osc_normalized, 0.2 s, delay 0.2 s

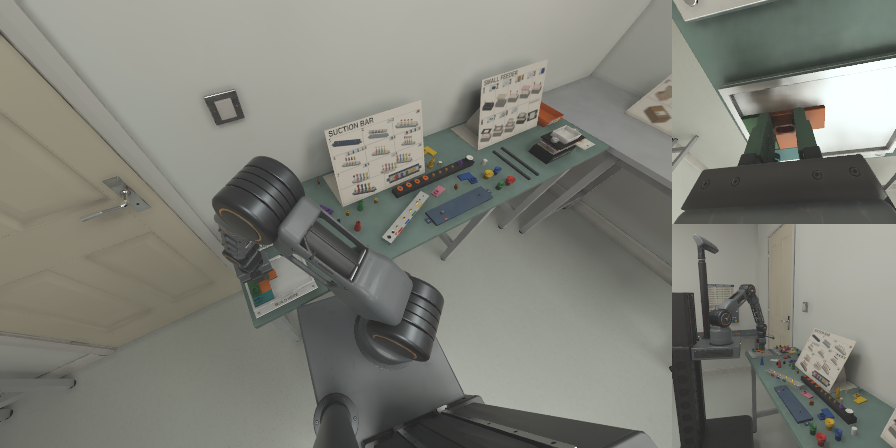R 352 298 31, 0 0 -100, 18 -98 0, 26. Base. Camera 7 146 785, 52 -16 -84, -30 -95 0

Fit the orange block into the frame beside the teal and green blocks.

[0.000, 0.000, 0.000, 0.000, 0.000, 0.000, 0.13, 0.000, 0.000, 0.000]
